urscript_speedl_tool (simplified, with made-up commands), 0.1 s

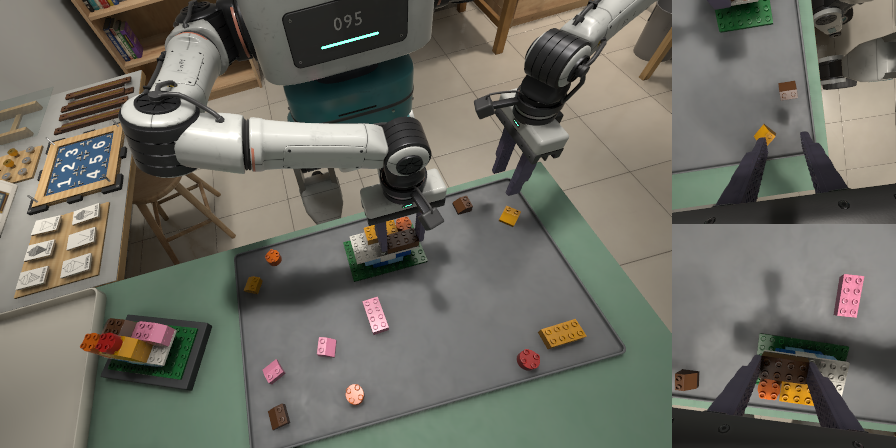R 38 614 337, 0 100 1, -97 0 -23, 62. L 254 589 443, 0 100 0, -22 0 97, 47. Base. Camera 1470, -13 84 52, 99 15 0

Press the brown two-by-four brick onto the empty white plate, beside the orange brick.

right: speedl(in_tool([-0.003, 0.002, 0.041, 0.00, 0.00, 0.00]), a=5)
right: rq_move(150)
left: speedl(in_tool([0.000, 0.000, 0.000, 0.00, 0.00, 0.00]), a=5)
left: rq_move(161)
set_base([0.000, 0.000, 0.00])
